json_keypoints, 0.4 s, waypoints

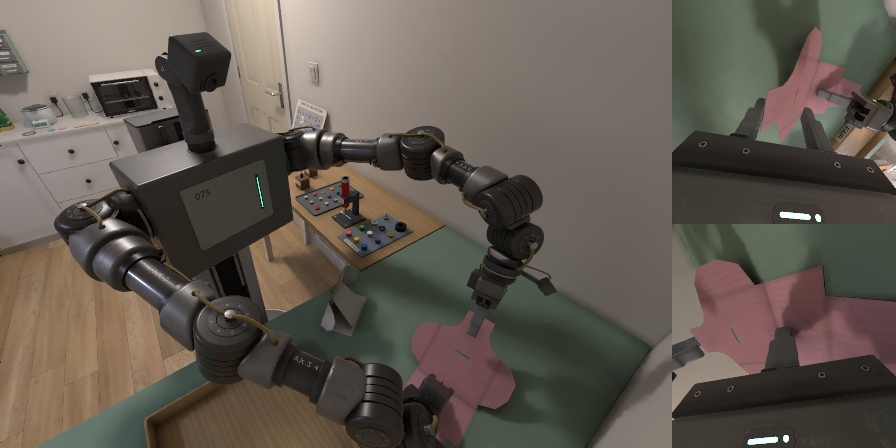R 696 69 16, 2 75 -66, -2 -66 -75, 0. L 691 210 105, 5 -37 -93, 2 -93 37, 50. Base. Camera 746 -273 671, -56 58 -60, 73 68 -2
{"right": {"points": [693.4, -20.9, 95.0, 696.0, 75.7, 23.2, 695.6, 62.5, 8.2]}, "left": {"points": [685.6, 254.8, 216.6, 692.2, 177.4, 118.7, 690.6, 242.7, 92.3]}, "base": [0.0, 0.0, 0.000]}

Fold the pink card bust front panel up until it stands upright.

{"right": {"points": [692.6, -20.4, 93.6, 696.0, 75.9, 21.4, 695.5, 62.5, 6.4]}, "left": {"points": [687.7, 209.6, 254.6, 693.1, 148.8, 149.9, 692.6, 180.6, 137.0]}, "base": [0.0, 0.0, -0.001]}
